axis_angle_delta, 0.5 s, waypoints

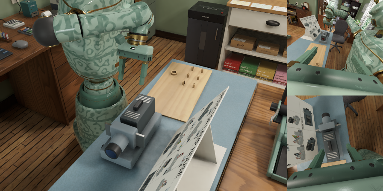R 482 -367 228, 4 -41 -91, -100 -7 -1, 70. L 368 194 356, -1 -95 -30, -100 0 3, 110. Base. Camera 896 -989 737, -40 68 -62, 87 50 -1

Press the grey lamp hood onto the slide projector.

right position: -5.3 1.7 2.9; rotation: -0.22 0.89 -0.40 0.4
left position: 0.0 0.0 0.0
base: 0.0 0.0 0.0
